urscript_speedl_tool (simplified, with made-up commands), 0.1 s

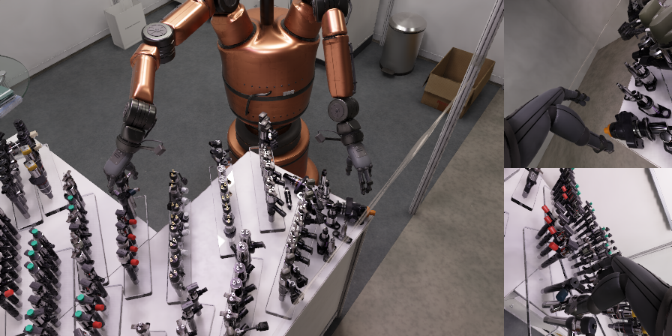R -388 900 748, -6 100 4, -68 -1 -73, 43, tips 13 1 105, 13 77 105, 5 37 62, -8 34 55. L 277 964 794, 7 98 -16, -38 17 91, 78, tips 12 6 104, 20 -85 105, 6 -84 105, -8 -34 55. Camera 1884, -2 75 66, 100 3 0

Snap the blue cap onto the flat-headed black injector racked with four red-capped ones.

right: speedl(in_tool([0.002, 0.009, 0.024, 0.09, 0.08, 0.11]), a=5)
right: rq_move(120)
right: set_thumb([0.000, 0.000, 0.000])
right: set_index([0.000, 0.000, 0.000])
right: set_middle([0.000, 0.000, 0.000])
right: set_ring([0.000, 0.000, 0.000])
left: speedl(in_tool([0.000, 0.000, 0.000, 0.00, 0.00, 0.00]), a=5)
left: rq_move(7)
left: set_thumb([0.000, 0.000, 0.000])
left: set_index([0.000, 0.000, 0.000])
left: set_middle([0.000, 0.000, 0.000])
left: set_ring([0.000, 0.000, 0.000])
